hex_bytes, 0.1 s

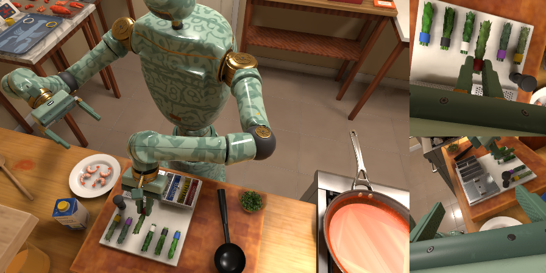R -356 580 465, 77 46 -44, -49 1 -87, 110. L -165 692 270, -12 91 -39, -96 -1 27, 15. Base. Camera 1740, 1 79 61, 100 -1 0

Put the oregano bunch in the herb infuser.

80080080080080080000074C7517A47F17DA808E3E800800800
